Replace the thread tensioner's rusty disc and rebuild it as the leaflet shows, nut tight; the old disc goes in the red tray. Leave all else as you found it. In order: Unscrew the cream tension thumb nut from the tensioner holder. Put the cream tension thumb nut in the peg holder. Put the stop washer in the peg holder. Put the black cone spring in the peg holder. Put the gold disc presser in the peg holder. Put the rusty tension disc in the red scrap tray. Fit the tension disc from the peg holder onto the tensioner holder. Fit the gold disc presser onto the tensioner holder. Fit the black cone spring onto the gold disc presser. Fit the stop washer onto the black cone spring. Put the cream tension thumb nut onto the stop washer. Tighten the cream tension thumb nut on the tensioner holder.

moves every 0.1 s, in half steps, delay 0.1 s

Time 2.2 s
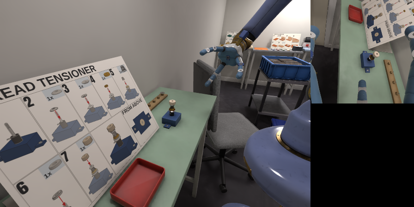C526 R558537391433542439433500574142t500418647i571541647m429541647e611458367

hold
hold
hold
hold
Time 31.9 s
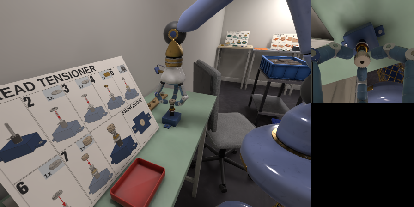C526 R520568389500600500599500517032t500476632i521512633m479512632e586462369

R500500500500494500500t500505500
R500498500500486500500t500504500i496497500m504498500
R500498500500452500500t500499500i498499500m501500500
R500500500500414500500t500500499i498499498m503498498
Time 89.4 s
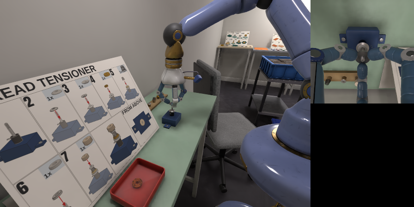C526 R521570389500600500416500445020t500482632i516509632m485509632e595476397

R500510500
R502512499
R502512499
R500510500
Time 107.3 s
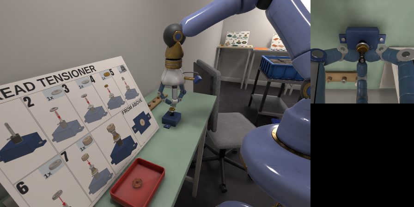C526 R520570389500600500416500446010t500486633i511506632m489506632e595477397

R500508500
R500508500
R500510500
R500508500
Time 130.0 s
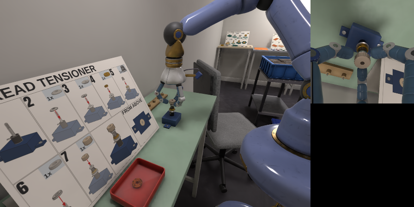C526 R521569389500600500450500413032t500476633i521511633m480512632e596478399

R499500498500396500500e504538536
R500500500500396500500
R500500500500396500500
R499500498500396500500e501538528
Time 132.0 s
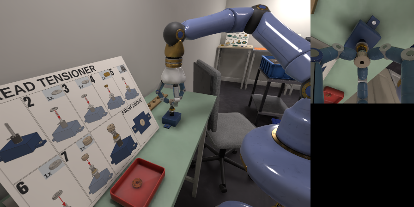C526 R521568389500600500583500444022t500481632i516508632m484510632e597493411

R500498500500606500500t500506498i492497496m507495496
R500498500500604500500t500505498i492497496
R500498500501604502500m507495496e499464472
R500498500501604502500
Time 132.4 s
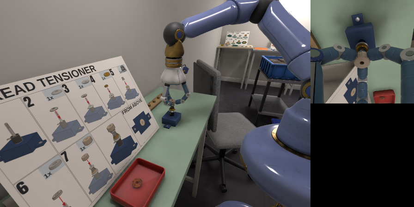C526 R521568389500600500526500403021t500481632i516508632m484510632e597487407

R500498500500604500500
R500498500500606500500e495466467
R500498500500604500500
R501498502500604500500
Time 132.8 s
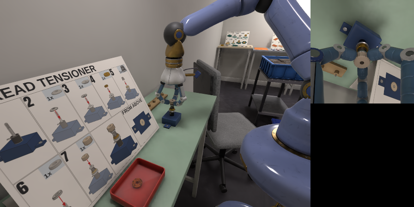C526 R521569389500600500448500415020t500481632i516508632m484510632e596479400

R501498502500604500500
R501498502500604500500m506494495e493476467
R501498502500604500500
R503498501500602500500
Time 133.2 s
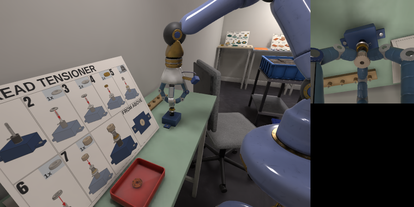C526 R520569389500600500402500478020t500482632i516508632m484509632e594472391

R502498499500604500500
R501498502500604500500e492482469
R503498501500606500500
R503498501500604500500
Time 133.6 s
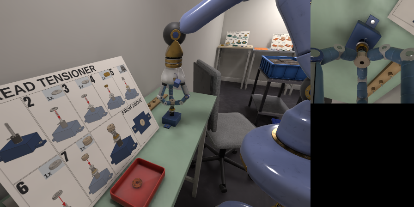C526 R520569389500600500417500556020t500482632i516509632m484509632e591468383

R503498501500604500500e493488471
R503498501501604502500
R503498501501602502500
R502498499500604500500
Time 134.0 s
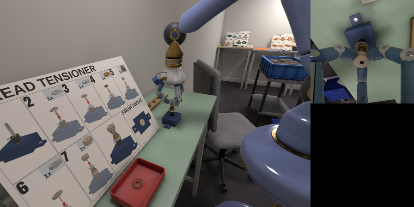C526 R520569389500600500483500599021t500481632i516508632m484509632e589465376

R502498499500604500500e492494481
R502498499500604500500
R502498499500604500500
R502498499500604500500
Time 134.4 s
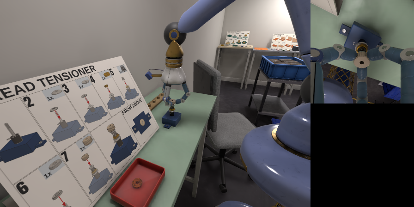C526 R521569389500600500567500574021t500481632i516508632m484509632e587463370

R502498499500604500500
R500498500502596499500e494498487
R500498500502560499500
R500498500500520500500
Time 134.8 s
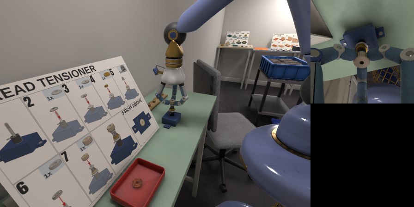C526 R521569389500600500598500520020t500481632i515508632m484509632e586462367

Rt500504498i493498496m505495497
R500498500500500500500t500503499i494499497m504496498
hold
Rt500502499i496499498m503497498
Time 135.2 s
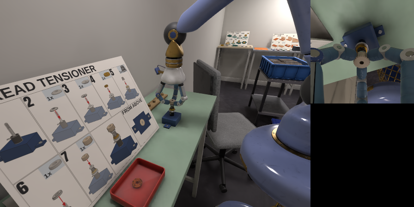C526 R521569389500600500599500516021t500481632i515509632m483509632e585462367

R500498500500498500500t500501499i499499499m501499499
R500498500500496500500t500500499i501500500m500500499
R502498499500494500500t500499500m499501500
R502498499500484500500t500498500i502501500m499501500
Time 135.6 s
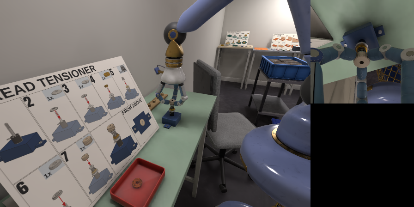C526 R521569389500600500598500518023t500480632i516509633m482509632e586462367

R500500500500450500500t500497500m498501500
R500500500500414500500t500496499i503502499m497502499
R500500500500398500500t500498500
R500500500500396500500t500499500i503501500m499501500e508506523
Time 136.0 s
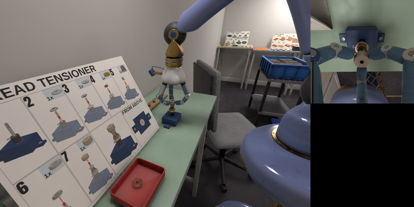C526 R521568389500600500572500569030t500476632i519511632m480511632e587462369

R500500500500398500500
R500500500499398498500m500501501
R502500499499396498500
R500500500500394500500i500501500e511508528
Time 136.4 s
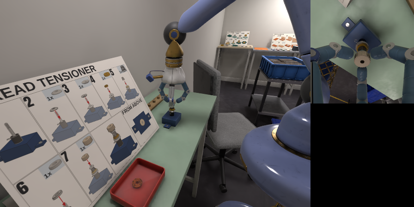C526 R521568389500600500511500599031t500476632i521511632m480512632e588463373

R500500500500396500500
R500500500500396500500
R500500500499396498500e512514533
R500500500499396498500
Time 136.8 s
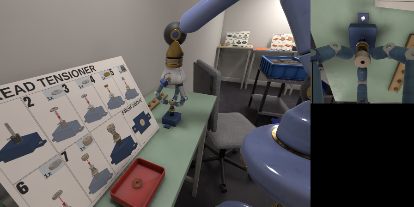C526 R521568389500600501436500577032t500476632i520512632m480512633e590465378

R501500502498396501500
R500500500498396501500e511518536
R500500500500396500500
R500500500500396500500e509526539
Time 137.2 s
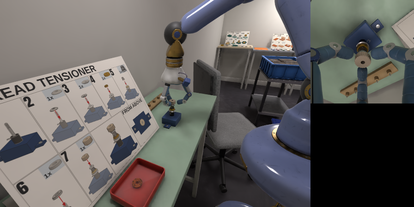C526 R521568389500600500400500506032t500476632i520512632m480512633e593469386

R500500500499396498500
R500500500500396500500
R500500500500398500500e508530538
R502500499502396499500
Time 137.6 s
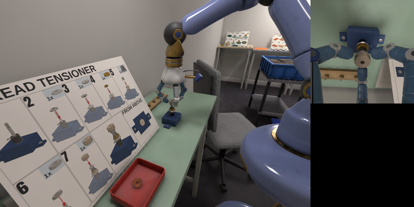C526 R521568389500600500427500432032t500476632i520512632m480512633e595474394

R500500500500398500500
R499500498500396500500e505538537
R500500500500396500500
R500500500500398500500
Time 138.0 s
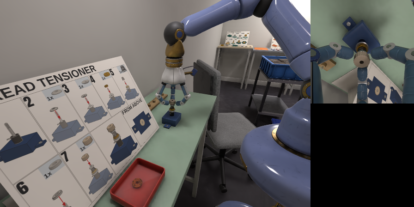C526 R521568389500600500498500400032t500476632i520512632m480512633e597482403

R499500498500396500500e501540531
R500502500500396500500
R501502502500396500500
R500500500500396500500e496538524
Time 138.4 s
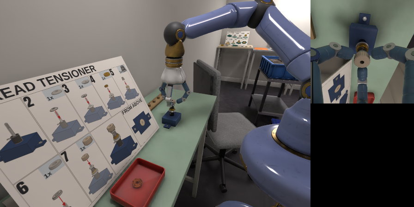C526 R521568389500600500570500429032t500476632i520512632m480512633e597491409

R499500498500396500500
R500500500500404500500
R502500499502440499500e498522511
hold
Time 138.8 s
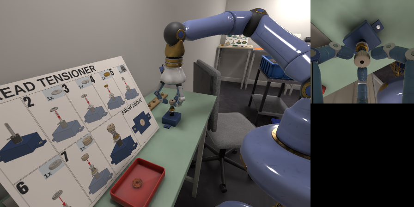C526 R521568389500600500600500497032t500476632i520512632m480512633e597499415

R500500500
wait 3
Rt500505500i496497500m504497500
R500500500498502501500
R500500500498506501500i496497500m504497500
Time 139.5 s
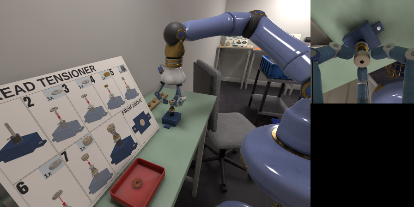C526 R521568389500600500600500498030t500477632i520512632m480512633e596500415

R500498500500514500500t500499500i496498500m504498500
R500498500500548500500t500500499i497499498m503499498
R500500500500586500500t500503498i494497496m505497496
R500500500500602500500t500505497i493496495m506496495e500466481
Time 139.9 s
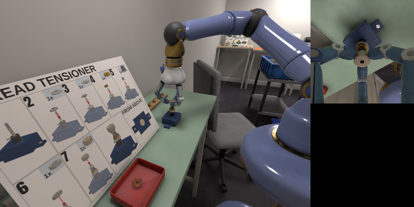C526 R521568389500600500598500479024t500479632i517509633m484510633e597498414

R500500500500604500500m506495495
R500498500500604500500
R500498500500604500500e499464472
R500498500500604500500m506496496
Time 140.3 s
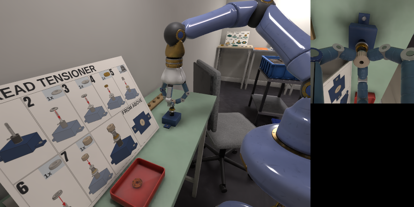C526 R521569389500600500545500411021t500480631i516508631m485510631e597487407

R500498500500604500500e498466471
R500498500500604500500
R501498502500604500500
R501498502500604500500e494466466
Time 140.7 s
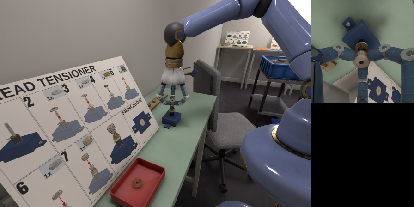C526 R520569389500600500476500403021t500480631i516508631m485510631e596481402

R503498501500604500500
R503498501500604500500t500504498i494498497
R503498501500604500500e491474465
R503498501500604500500
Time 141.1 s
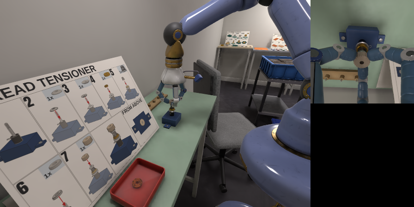C526 R520569389500600500413500450021t500481631i515509631m485510632e594473393

R503498501500604500500
R502498499500604500500i494497496m505495496
R502498499500604500500e494482468
R503498501500604500500
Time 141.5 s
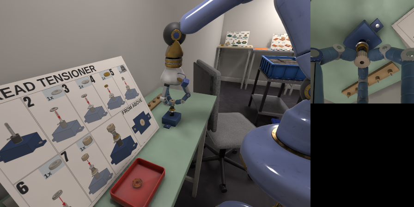C526 R520569389500600500407500538021t500481631i516509632m485510632e591468383

R503498501500604500500
R502498499500604500500m505495497
R502498499500604500500e493488474
R502498499500604500500
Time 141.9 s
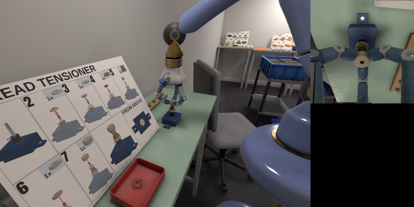C526 R520569389500600500455500589021t500481631i516509632m485510631e589465378

R502498499500604500500
R502498499500604500500e494492476
R502498499502604499500
R502498499502604499500
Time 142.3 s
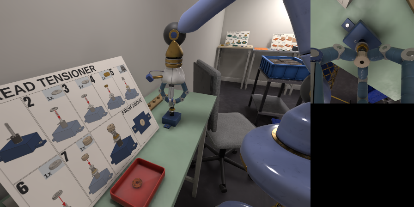C526 R521569389500600499542501591021t500481631i516509631m485510632e587463371

R500498500501604502500e495494482
R500498500501604502500
R500498500500596500500
R499498498500560500500
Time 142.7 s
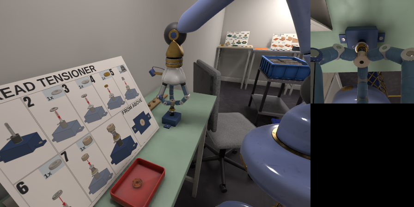C526 R521569389500600500594500533021t500481631i516509631m485510632e585462367

R500498500500520500500
hold
hold
hold
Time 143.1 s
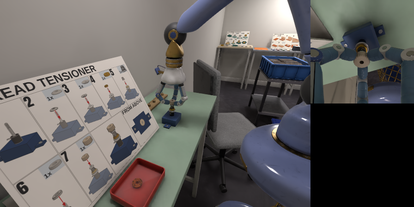C526 R521569389500600500599500516021t500481631i515509631m485510632e585462366

hold
R499496498
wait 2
R500496500t500503498i495498498m504497497
R500496500500498500500t500501499i498499499m502499499
R500496500500494500500t500499500i501500500m499500500
R500496500500484500500t500499500i501501500m499500500
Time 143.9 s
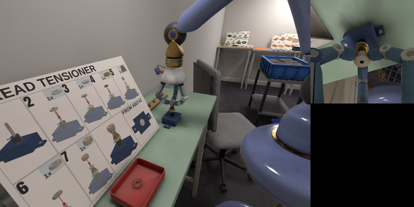C526 R521569389500600500598500518022t500480632i516509632m484510632e585462366

R500498500502450499500t500498500i502501500m498501500
R500500500502414499500t500497500i502501499m498501499e509504518
R500500500500398500500t500497500i502501499m498502499
R502500499498396501500
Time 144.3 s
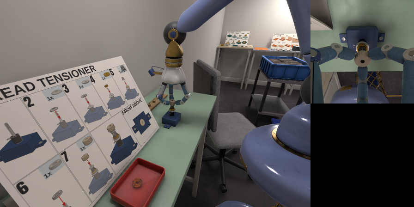C526 R520568389500600500579500561027t500478632i518511632m482511632e586462368

R502500499500396500500i502501500m498501500
R500500500500394500500t500500501i502501501m498500501e509508525
R500500500499396498500t500500501
R501500502500396500500
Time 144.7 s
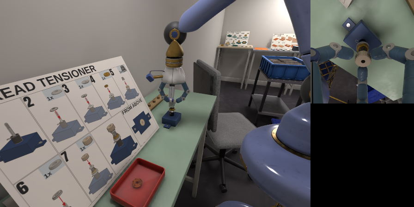C526 R521568389500600500510500599031t500476632i520512632m480512632e588463373

R500500500500398500500e511508528
R500500500500398500500
R501500502499396498500
R500500500499396498500e510516534
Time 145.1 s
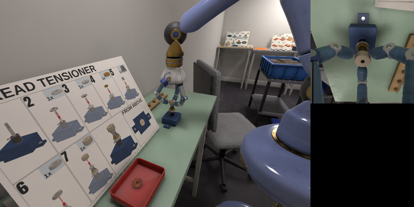C526 R521568389500600500436500577031t500476633i521512632m480512633e590465379

R500500500500396500500
R500500500500396500500
R499500498500396500500e511522538
R500500500500396500500
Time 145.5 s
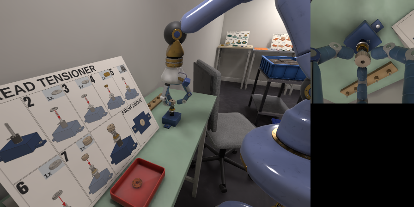C526 R521568389500600500400500506031t500476633i521512632m480512633e593469385

R501500502499398498500
R500500500499398498500e507530541
R500500500500398500500
R500500500500396500500
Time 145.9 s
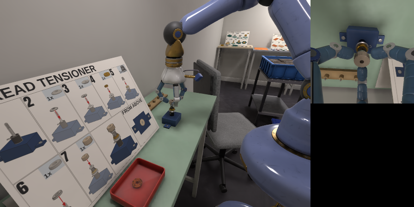C526 R521568389500600500426500433031t500476633i521512632m480512633e595475394

R501500497500396500500e506538539
R500502500500396500500
R500500500500396500500
R499500498500396500500
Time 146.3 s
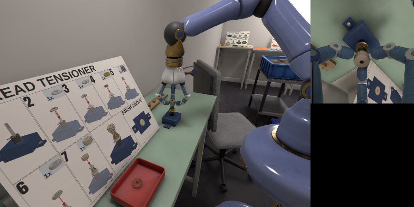C526 R521568389500600500498500400031t500476633i521512632m480512633e597482403

R500500500500396500500e500542533
R500500500500398500500
R500500500500396500500
R500500500500396500500e498538523
